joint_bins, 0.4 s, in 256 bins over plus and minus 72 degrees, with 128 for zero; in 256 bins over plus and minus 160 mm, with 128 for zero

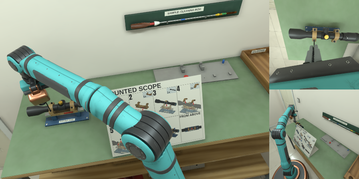R joints -47 16 72 0 92 -150, 578 551 1038, 0 0 -100, 28 -96 0, 4. Base. Camera -147 204 1757, 70 -6 -72, -15 -99 -7

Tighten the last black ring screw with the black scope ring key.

128 128 130 128 127 124 10 128 128 128
